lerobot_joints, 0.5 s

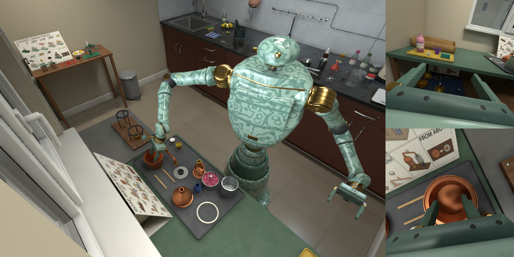R joints 64 76 -91 100 65 -60 -89, 448 -493 85, 34 -22 -92, -54 -84 0, 54. L joints -33 28 31 80 -49 67 -142, 290 498 86, 95 -31 -7, -31 -95 -5, 110. Torso joints 359. Base. Camera 1023 107 1058, -63 -36 -69, -48 88 -2
{"right_j1.pos": 64.2, "right_j2.pos": 76.0, "right_j3.pos": -90.8, "right_j4.pos": 99.8, "right_j5.pos": 65.2, "right_j6.pos": -60.0, "right_j7.pos": -88.7, "right_grip.pos": 49, "left_j1.pos": -33.0, "left_j2.pos": 27.5, "left_j3.pos": 30.9, "left_j4.pos": 80.4, "left_j5.pos": -48.6, "left_j6.pos": 66.8, "left_j7.pos": -141.7, "left_grip.pos": 100, "t1.pos": 358.7, "forward.pos": 0.0, "left.pos": 0.0, "turn_left.pos": 0.0}

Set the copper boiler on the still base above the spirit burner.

{"right_j1.pos": 63.7, "right_j2.pos": 75.9, "right_j3.pos": -90.8, "right_j4.pos": 99.6, "right_j5.pos": 64.2, "right_j6.pos": -59.3, "right_j7.pos": -88.2, "right_grip.pos": 72, "left_j1.pos": -33.0, "left_j2.pos": 27.5, "left_j3.pos": 30.9, "left_j4.pos": 80.4, "left_j5.pos": -48.6, "left_j6.pos": 66.8, "left_j7.pos": -141.7, "left_grip.pos": 100, "t1.pos": 358.6, "forward.pos": 0.0, "left.pos": 0.1, "turn_left.pos": 0.0}
